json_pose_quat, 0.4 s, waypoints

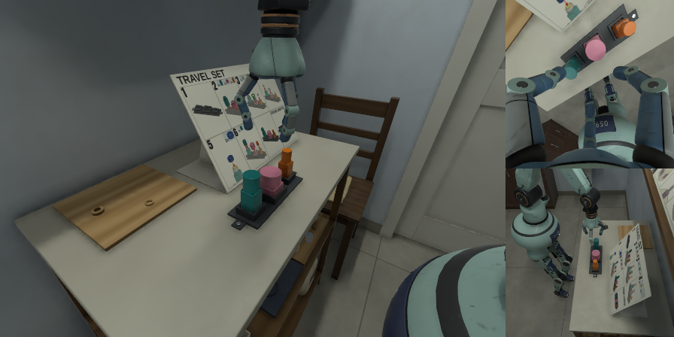R 392 -86 993, 1 0 -100, -81 -59 -1, 79, tips 0 -47 146, 41 23 147, -41 24 146. Base. Camera 115 239 1144, 62 -60 -50, -70 -72 1
{"arm": {"position": [0.392, -0.086, 0.993], "rotation": [0.001, -0.891, 0.454, -0.003], "gripper": 0.079, "thumb": [0.000, -0.047, 0.146], "index": [0.041, 0.023, 0.147], "middle": [-0.041, 0.024, 0.146]}, "base": [0.000, 0.000, 0.000]}

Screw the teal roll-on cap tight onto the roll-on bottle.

{"arm": {"position": [0.391, -0.115, 1.011], "rotation": [0.001, -0.911, 0.411, -0.003], "thumb": [0.000, -0.048, 0.147], "index": [0.041, 0.024, 0.147], "middle": [-0.041, 0.025, 0.147]}}
